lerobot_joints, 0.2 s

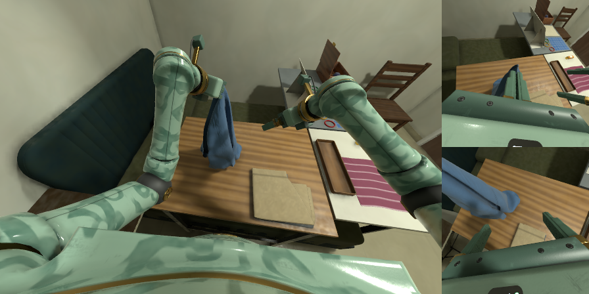R joints 47 39 -41 113 83 -100 50, 506 -165 1194, 48 30 -82, 53 -85 0, 110. L joints 37 -6 -17 114 50 -116 38, 540 52 1291, 73 -38 -57, -46 -89 -1, 2. Torso joints 528. Base. Camera 95 7 1558, 61 6 -79, 9 -100 0
{"right_j1.pos": 47.3, "right_j2.pos": 39.2, "right_j3.pos": -41.4, "right_j4.pos": 113.2, "right_j5.pos": 82.7, "right_j6.pos": -100.3, "right_j7.pos": 49.8, "right_grip.pos": 100, "left_j1.pos": 37.5, "left_j2.pos": -5.9, "left_j3.pos": -17.0, "left_j4.pos": 113.7, "left_j5.pos": 50.0, "left_j6.pos": -116.0, "left_j7.pos": 37.9, "left_grip.pos": 2, "t1.pos": 527.9, "forward.pos": 0.0, "left.pos": 0.0, "turn_left.pos": 0.0}

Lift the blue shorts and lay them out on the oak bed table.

{"right_j1.pos": 47.3, "right_j2.pos": 39.3, "right_j3.pos": -41.4, "right_j4.pos": 113.3, "right_j5.pos": 82.8, "right_j6.pos": -100.4, "right_j7.pos": 49.9, "right_grip.pos": 100, "left_j1.pos": 37.5, "left_j2.pos": -5.9, "left_j3.pos": -17.0, "left_j4.pos": 113.9, "left_j5.pos": 50.1, "left_j6.pos": -116.0, "left_j7.pos": 37.8, "left_grip.pos": 1, "t1.pos": 528.0, "forward.pos": 0.0, "left.pos": -0.1, "turn_left.pos": 0.0}
